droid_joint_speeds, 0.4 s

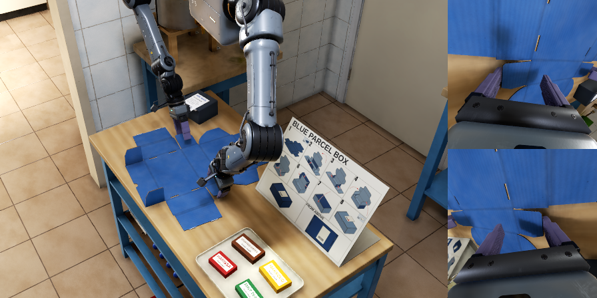R joints 31 50 -118 101 0 -19 -70, 122 -163 38, 0 45 -89, -1 -89 -45, 81. L joints 31 48 -117 100 -2 -20 -70, 127 146 38, 0 -45 -89, -1 -89 45, 81. Torso joints 671. Base. Camera 659 1280 1282, -34 -68 -65, -89 45 0

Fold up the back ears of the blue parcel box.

[0.08, -0.03, 0.03, 0.29, -0.15, -0.40, 0.11, 0.57, 0.06, -0.03, 0.05, 0.27, -0.17, -0.37, 0.12, 0.57, -0.001, 0.000, 0.000, 0.000]
